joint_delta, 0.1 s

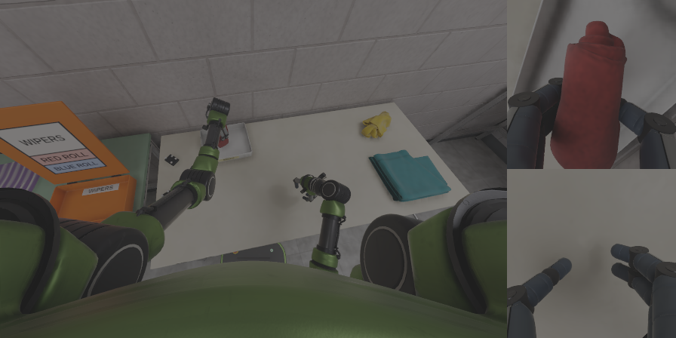R joints 15 -24 129 36 -75 123, 382 -231 881, 14 2 -99, -75 -65 -12, 43, tips 0 -30 145, 12 29 147, -12 29 147. L joints -8 34 66 -25 -76 -134, 698 174 901, -8 -5 -100, 78 61 -10, 11, tips 0 14 143, 12 -15 146, -12 -13 145. Torso joints 658. Base. Head 0 62. Camera 98 0 1645, 47 0 -88, 0 -100 0

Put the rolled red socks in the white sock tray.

R500500501500500500499t500500500i500499500m500499499 L517539393538536501489t500482491i500516493m500514494 B500500500
